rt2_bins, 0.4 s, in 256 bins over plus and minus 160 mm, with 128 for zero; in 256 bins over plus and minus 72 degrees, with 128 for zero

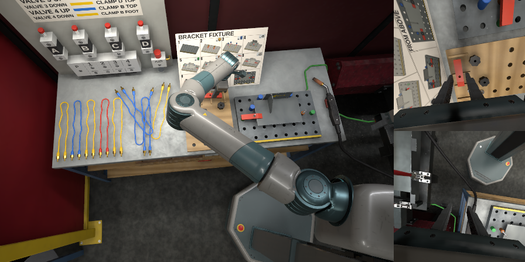R 486 -182 161, 0 0 -100, -34 94 0, 46. L 523 565 58, -5 13 -99, -95 -31 0, 38. Base. Camera -40 532 1199, 29 6 -96, 24 -97 2

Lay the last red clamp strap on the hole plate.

0 128 128 128 128 128 128 163 128 128 126 128 128 128 180 128 128 128
